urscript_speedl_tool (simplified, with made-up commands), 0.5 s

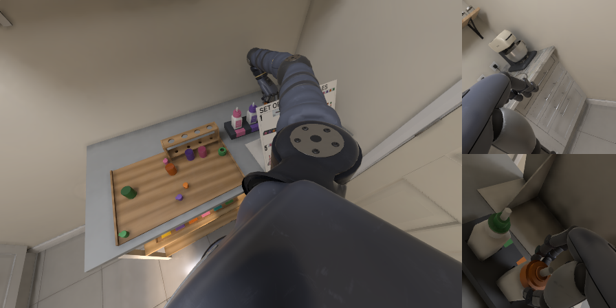R 194 506 675, 1 100 0, 74 -1 -68, 34, tips 15 22 124, 23 70 125, 6 71 125, -10 43 56, -22 42 51. L -553 315 -188, -33 94 10, 90 34 -26, 96, tips 15 12 123, 21 -106 124, 4 -106 125, -13 -107 122, -28 -104 102. Base. Head -54 55. Camera 631, 0 82 57, 100 0 0

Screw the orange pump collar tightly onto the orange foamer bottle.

right: speedl(in_tool([0.001, 0.000, 0.000, 0.00, 0.00, 0.00]), a=5)
right: rq_move(140)
right: set_thumb([-0.004, -0.048, 0.009])
right: set_index([0.003, 0.031, 0.005])
right: set_middle([0.000, 0.029, 0.006])
right: set_ring([0.000, 0.000, 0.000])
right: set_little([0.000, 0.000, 0.000])
left: speedl(in_tool([0.000, 0.000, 0.000, 0.00, 0.00, 0.00]), a=5)
left: rq_move(0)
left: set_thumb([0.000, 0.000, 0.000])
left: set_index([0.000, 0.000, 0.000])
left: set_middle([0.000, 0.000, 0.000])
left: set_ring([0.000, 0.000, 0.000])
left: set_little([0.000, 0.000, 0.000])
set_base([0.000, 0.000, 0.000])
set_head([0.00, 0.00])
